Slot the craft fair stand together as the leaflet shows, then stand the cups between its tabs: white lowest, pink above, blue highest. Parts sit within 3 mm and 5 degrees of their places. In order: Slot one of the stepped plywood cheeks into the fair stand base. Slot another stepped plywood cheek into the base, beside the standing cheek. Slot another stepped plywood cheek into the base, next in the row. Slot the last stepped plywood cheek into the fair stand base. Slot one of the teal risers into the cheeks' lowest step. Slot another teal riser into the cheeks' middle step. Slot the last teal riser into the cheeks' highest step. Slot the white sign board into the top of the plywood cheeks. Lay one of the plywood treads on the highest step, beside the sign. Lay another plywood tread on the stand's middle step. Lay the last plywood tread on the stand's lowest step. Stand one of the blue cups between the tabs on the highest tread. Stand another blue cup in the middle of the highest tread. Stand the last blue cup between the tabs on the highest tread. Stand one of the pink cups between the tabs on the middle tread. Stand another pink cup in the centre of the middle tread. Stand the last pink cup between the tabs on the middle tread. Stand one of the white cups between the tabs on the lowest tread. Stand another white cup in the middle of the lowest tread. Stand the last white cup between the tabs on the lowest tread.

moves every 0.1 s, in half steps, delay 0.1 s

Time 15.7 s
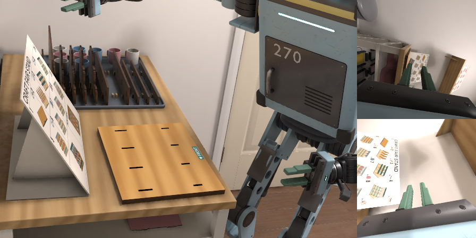C526 R432588580445509417476403505019e511576684 L595665509407500463500400500024e686626477

R453546550456542418500
R459558555455544415500
R463568560453550411500e505492503
R472578564453554411500e504492502
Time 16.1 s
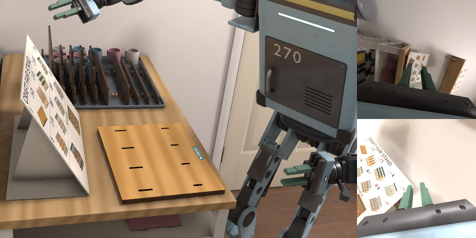C526 R423600592430525434434444549019e512576685 L595664509407500463500400500024e686626477

R483584565450558412500e505494503
R493590568450562412500
R501584570454568417500
R507580575458574419500
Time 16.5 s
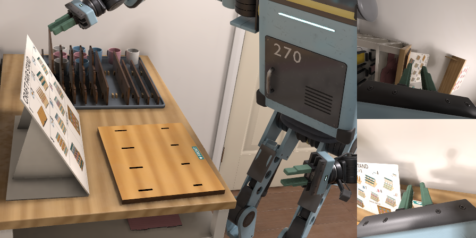C526 R421619607428552454452511587019e513575686 L595665509407500463500400500024e686626477

R513574578464578424500
R515558577472578430500
R520544572479574438500
R524530564486568448500
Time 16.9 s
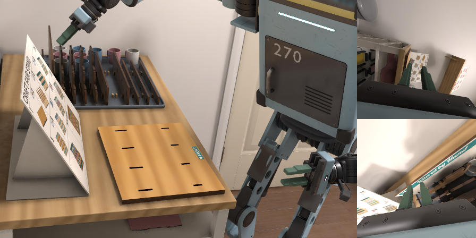C526 R424632623444579477520540589019e512575685 L595665509407500463500400500024e686626477

R528520556490564453500
R534516548493558456500
R538510541496554460500
R539506533496548462500
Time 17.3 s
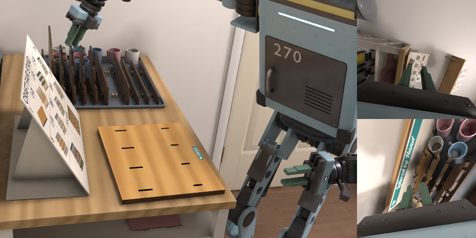C526 R432636634467594493569529566019e511575684 L595665509407500463500400500024e686626477

R540500527497544465500
R538498523499538470500
R535496520500534473500
R530496515500528478500
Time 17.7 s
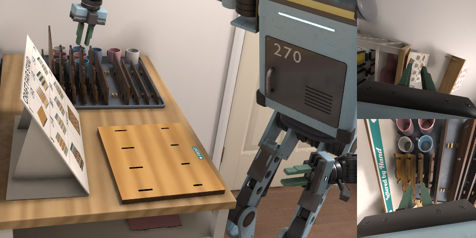C526 R440635639488599498590512542019e510575683 L595665509407500463500400500024e686626477

R525494508501522480500
R520494505501516485500
R513496504500510491500
R507498504500506496500
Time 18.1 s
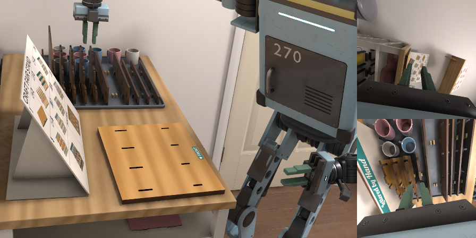C526 R444634641499600500595501530019e509575682 L595665509407500463500400500024e686626477

R502500501501502498500
R500500500
hold
hold
R502508510
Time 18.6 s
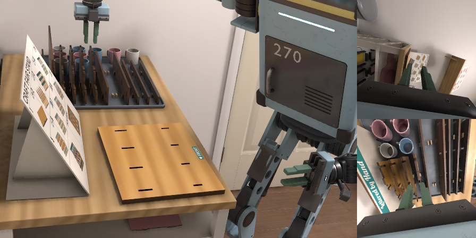C526 R445634641500600500596500529019e509575682 L595665509407500463500400500024e686626477

R504518518500502500500
R504522522498504499500
R504518520498504499500
R503510513
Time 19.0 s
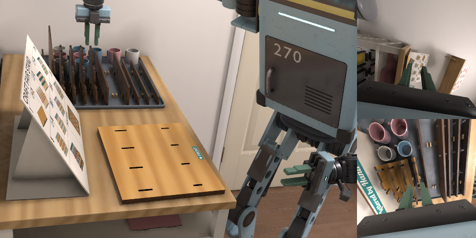C526 R445637644500600499596500527019e511574684 L595665509407500463500400500024e686626477

hold
hold
hold
R500518500
R500538500
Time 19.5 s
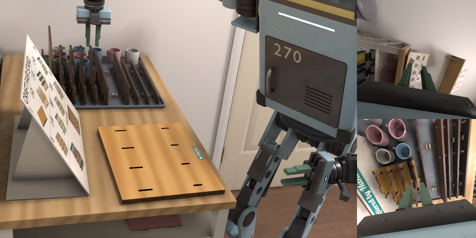C526 R446638645500600499596500527019e511574684 L595665509407500463500400500024e686626477

R500548500
R500550500
R500548500
R501540498
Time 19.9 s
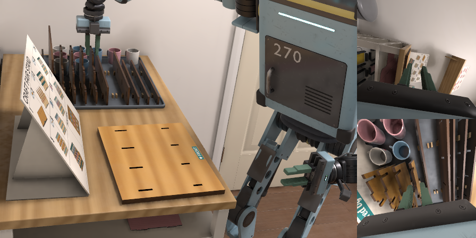C526 R446649645501600499596500527019e510576683 L595665509407500463500400500024e686626477

R501524498
hold
hold
R499500502500500500480
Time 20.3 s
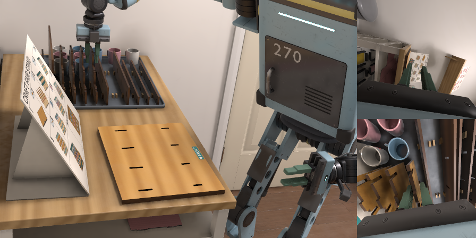C526 R446653645501600499596500527019e509576682 L595665509407500463500400500024e686626477

hold
R500500500
hold
hold
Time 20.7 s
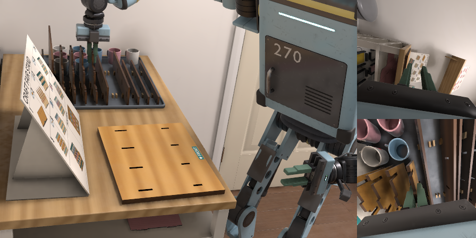C526 R446653645501600499596500527005e509576682 L595665509407500463500400500024e686626477

hold
R500476500
R501450498
R503422495500498500500e507498513
R505410485500496500500
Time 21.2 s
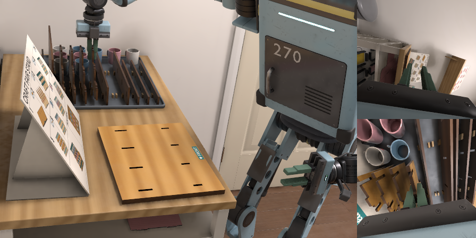C526 R446646645501600499596500527005e511575684 L595665509407500463500400500024e686626477

R515428456500488500500
R525458423500478500500
R530484403501472498500
R532498400500470500500
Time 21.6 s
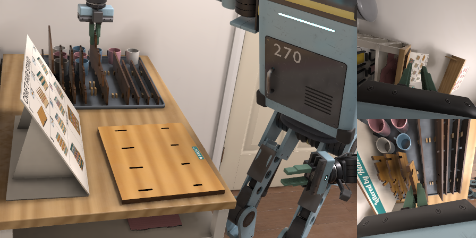C526 R450633633500600500592500538005e508576681 L595665509407500463500400500024e686626477

R532504400500470500500
R532504400498470499500
R533504398498470499500
R533504398500472500500
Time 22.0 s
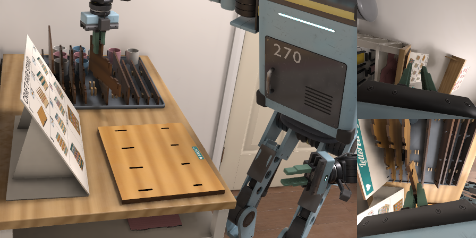C526 R457634612500600500581500558005e501578672 L595665509407500463500400500024e686626477

R533504398500470500500
R533504398498470499500e464508433
R535502399498470499500
R534502401500470500500
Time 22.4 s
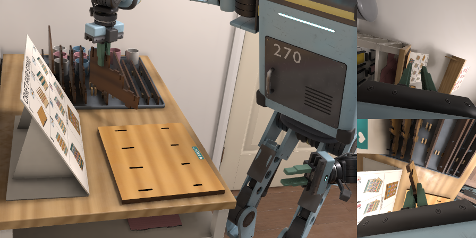C526 R464635590501600500566500575005e494581658 L595665509407500463500400500024e686627477

R535504399500470500500
R533504398500470500500
R532502400500472500500
R534502401499472502500e486504412
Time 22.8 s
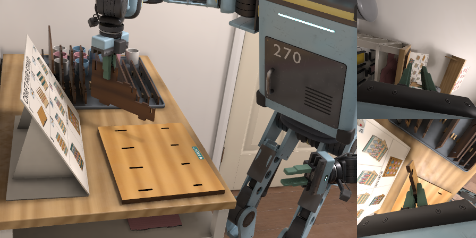C526 R471635568501600500548499588005e488584640 L595665509407500463500400500024e686627477

R534504401497470501500e492502413
R534504401498470499500e497504407
R533504398500470500500e503506401
R535504399500470500500e509504402
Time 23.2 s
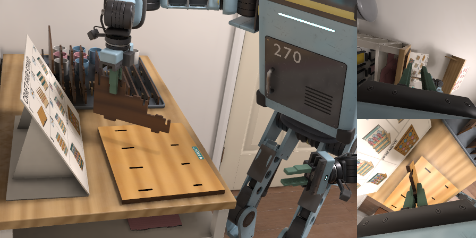C526 R478636546501600500527500596005e488584619 L595664509407500463500400500024e686626477

R538502401500470500500e514502404
R538502405499470502500e520500407
R543504405499470502500e526502408
R547502405497472501500e532500409
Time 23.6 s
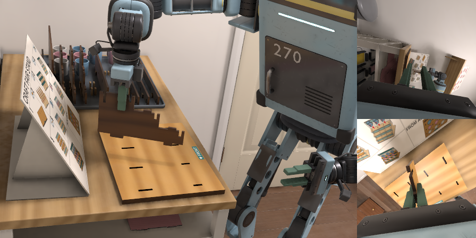C526 R487637525500600500504500600005e492585598 L595665509407500463500400500024e686626477

R554504411500472500500e538498411
R559504413500472500500
R563502415500472500500
R561504419497474501500
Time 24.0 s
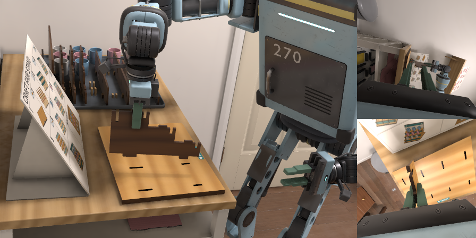C526 R498638505500600501483500599005e501585579 L595665509407500463500400500024e686626477

R547520437497478501500
R532536458500486500500
R517546479500492500500
R506544492
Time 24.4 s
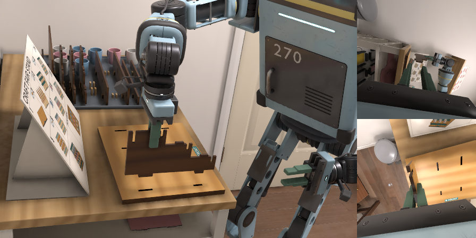C526 R508643493500600500469500595005e510588569 L595665509407500463500400500024e686626477

R500526500
hold
hold
hold
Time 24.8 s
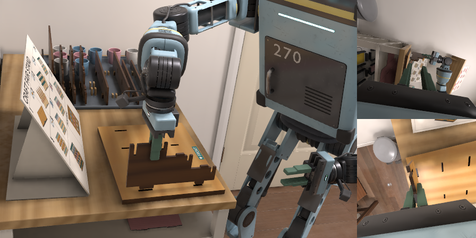C526 R508648492500600500469500595005e510590569 L595665509407500463500400500024e686626477

R500500500
R499504502
R497508505
R498508508501502498500
R499508506
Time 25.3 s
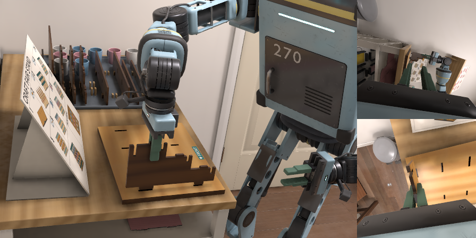C526 R508649493500600500469500595005e510590570 L595665509407500463500400500024e686626477

R500510504
R499512502
R499512502
R500512500e500498500
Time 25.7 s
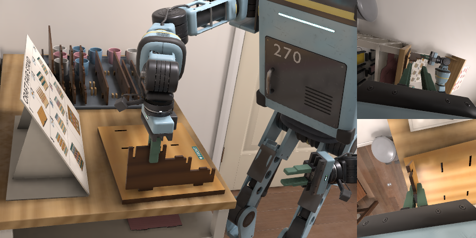C526 R507651494501600500469500595005e510592570 L595665509407500463500400500024e686626477

R500514500
R500506500
hold
hold
R502504501500500500514
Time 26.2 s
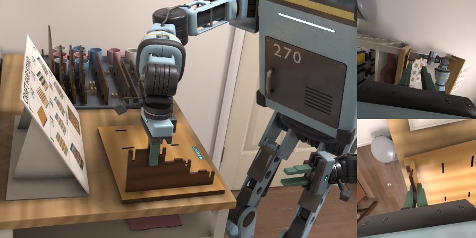C526 R507653494501600500470500595005e510591570 L595665509407500463500400500024e686626477

hold
hold
hold
R498486499
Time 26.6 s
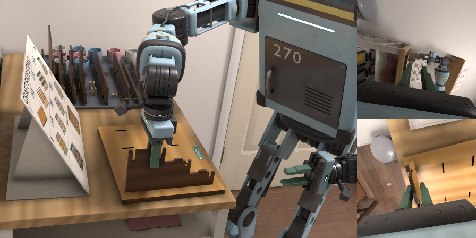C526 R508653494501600500469500595019e510592570 L595665509407500463500400500024e686626477

R498464499
R499436502
R498414504
R490412520500506500500
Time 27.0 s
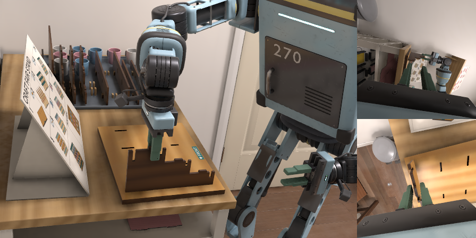C526 R507643494501600500469500595019e508586571 L595665509407500463500400500024e686626477

R477434551500516500500e458466548
R463462578500524500500
R457486590501528498500
R455502594501530498500
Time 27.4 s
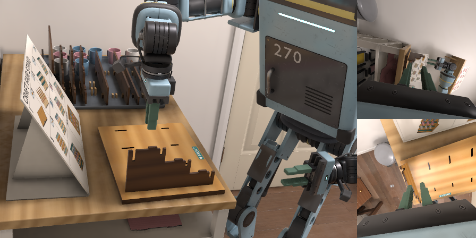C526 R502631506500600499482501598019e497582585 L595665509407500463500400500024e686626477

R454504596501530498500
R454504596500530500500e465502597
R453504595500530500500e471498597
R453506597501530498500e478500594
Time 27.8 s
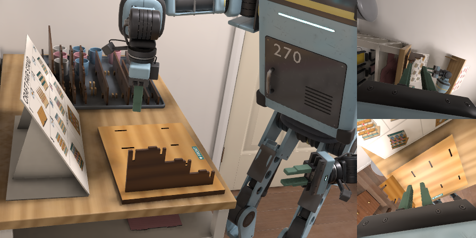C526 R492631527500600499505501600019e489583607 L595664509407500463500400500024e686626477

R453506597501530498500
R454502596500530500500
R455504594502530501500
R454504596503530499500
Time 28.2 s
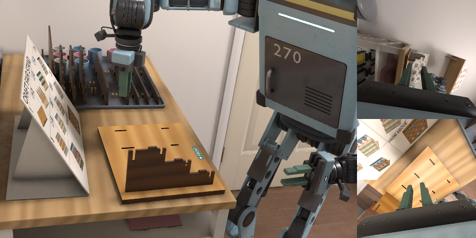C526 R482633548500600499527501596019e487584627 L595665509407500463500400500024e686626477

R453504597501530498500
R454504596500528500500e512492584
R454504596500528500500e515486581
R454504596500530500500
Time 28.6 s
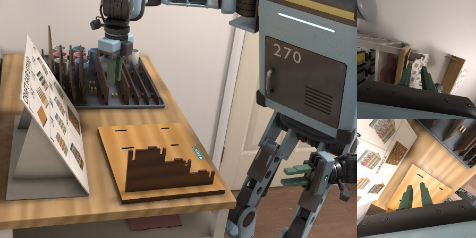C526 R472633569500600499548500588019e490582646 L595665509407500463500400500024e686626477

R454504596500530500500
R454502596500530500500
R454504596503530499500
R454504596503528499500
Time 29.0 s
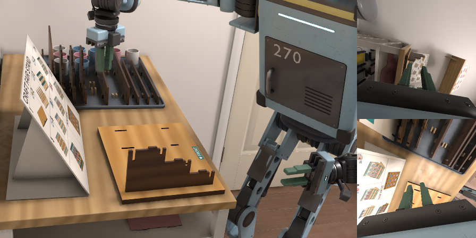C526 R462634590501600499567500574019e495580661 L595665509407500463500400500024e686627477

R456504597500528500500
R455504598500530500500
R454504596500530500500
R454504596500530500500
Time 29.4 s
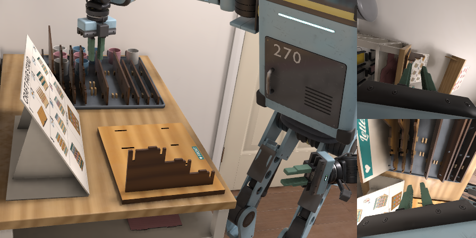C526 R452635611501600499582500558019e501579672 L595665509407500463500400500024e686627477

R454504596502530501500
R456502597502530501500
R456504597500530500500
R463508582500524500500
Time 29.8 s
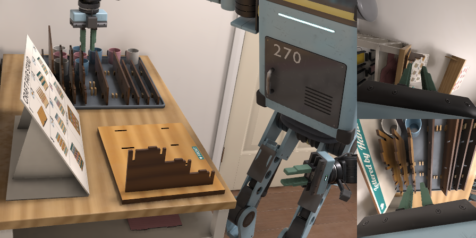C526 R442636632501600499593500538019e505577677 L595665509407500463500400500024e686627477

R473514558502516501500
R483514534502510501500
R493508514
hold
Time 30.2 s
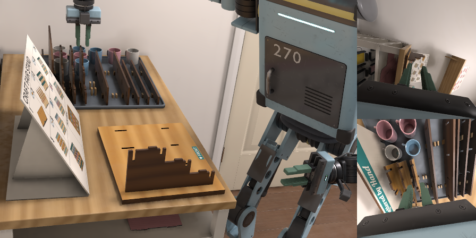C526 R437638643501600499596499527019e505577678 L595665509407500463500400500024e686627477

hold
R501516498
R499536497
R499548497
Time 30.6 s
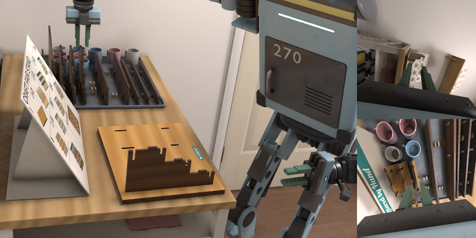C526 R437641643501600499596500527019e505578677 L595665509407500463500400500024e686627477

R498550499
R500548500
R500540500
R500524500
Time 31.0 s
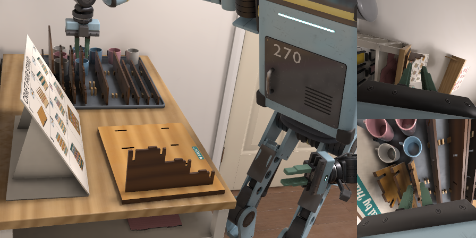C526 R437651643501600499596499527019e504579676 L595665509407500463500400500024e686627477

hold
hold
R500500500500500500480
hold
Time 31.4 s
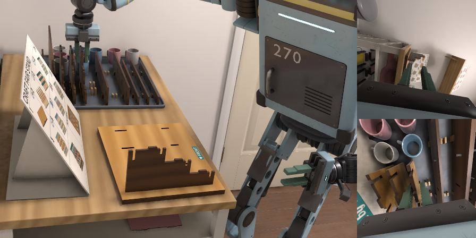C526 R437653643501600499596500527018e504580676 L595665509407500463500400500024e686627477

hold
hold
hold
hold
R500478500
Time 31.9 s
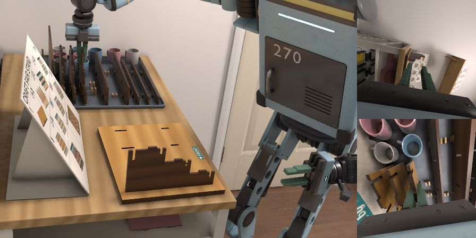C526 R437653643501600499596499527005e504580676 L595665509407500463500400500024e686627477

R502452496
R508428488500496500500
R513424473500490500500
R528450445500480500500
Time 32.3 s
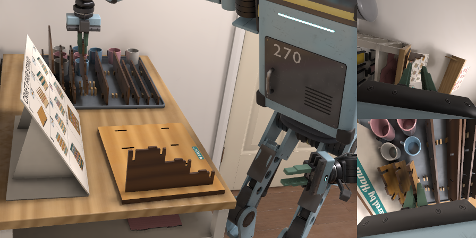C526 R439640640500600500595500530005e505577677 L595664509407500463500400500024e686627477

R538484419500470500500
R544504408500466500500
R546506404498466499500
R547506407498466499500
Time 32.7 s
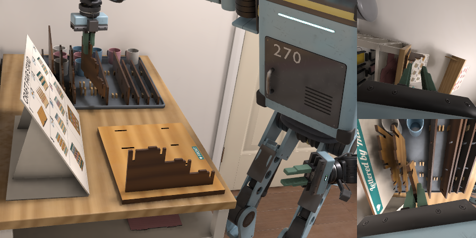C526 R448638621500600500585500552005e503578675 L595665509407500463500400500024e686627477

R546506409500466500500e478506469
R546506409500468500500e475506461
R546504404498466499500e473504455
R547508407499466497500
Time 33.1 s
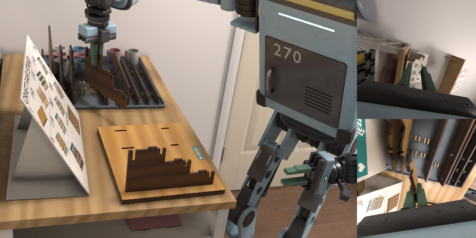C526 R458640602501600500569500572005e498580667 L595665509407500463500400500024e686626477

R545504406498466499500
R547508407500466500500
R547506407500466500500
R547506407500466500500
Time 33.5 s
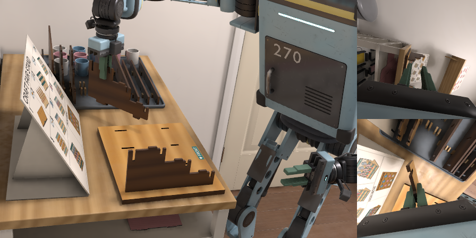C526 R468641581501600500549500587005e492583654 L595665509407500463500400500024e686626477

R547506407498466499500
R547506407498466499500
R547504407500466500500e487508419
R546506409500466500500e490506417
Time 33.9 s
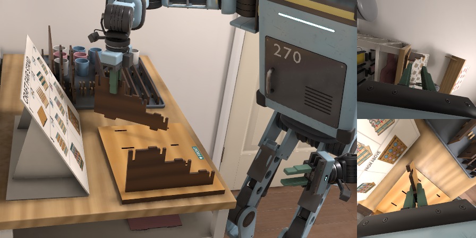C526 R478643561501600500524500597005e488586637 L595665509407500463500400500024e686626477

R546506409500466500500e495506417
R548508408500466500500
R547502407497468501500
R547504407498466499500
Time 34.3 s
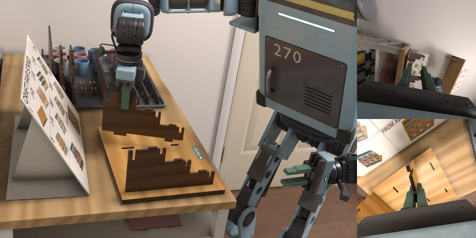C526 R488644541501600500499500600005e488588618 L595665509407500463500400500024e686626477

R546506409500466500500
R545506411500466500500
R545508415499468502500e525500414
R532516440499478502500e521502439
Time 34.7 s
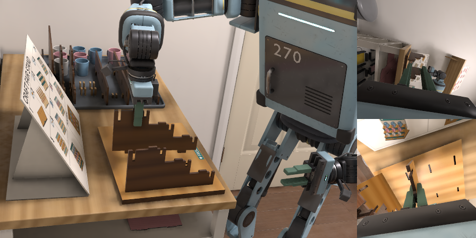C526 R497646522501600500474500597005e493589598 L595665509407500463500400500024e686626477

R517524466500488500500e514508467
R505520489
R501508498
hold
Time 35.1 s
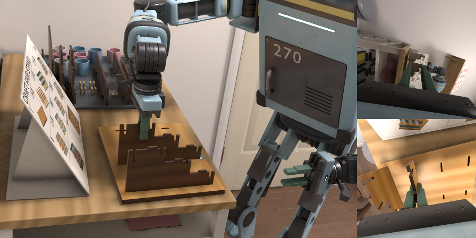C526 R500649517501600500469500595005e495590593 L595665509407500463500400500024e686626477

hold
hold
R502504501
R502506501
R499508502
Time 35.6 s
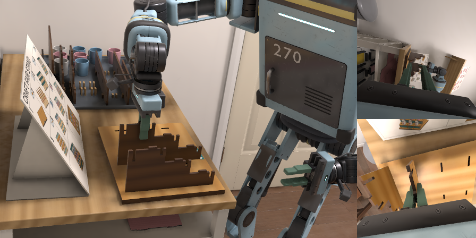C526 R500650517501600500469500595005e495591594 L595665509407500463500400500024e686626477

R500510500
R500512500
R500510500
R500510500
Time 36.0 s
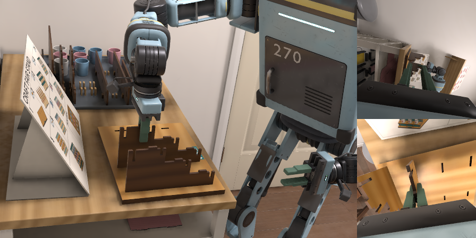C526 R500652517501600500469500595005e495592594 L595665509407500463500400500024e686626477

R500508500
hold
hold
R500504500500500500514
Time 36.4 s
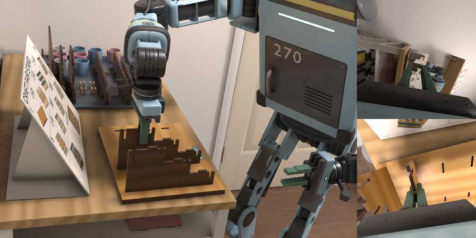C526 R500653517501600500469500595005e495592593 L595665509407500463500400500024e686626477

hold
R500504500
hold
R500494500
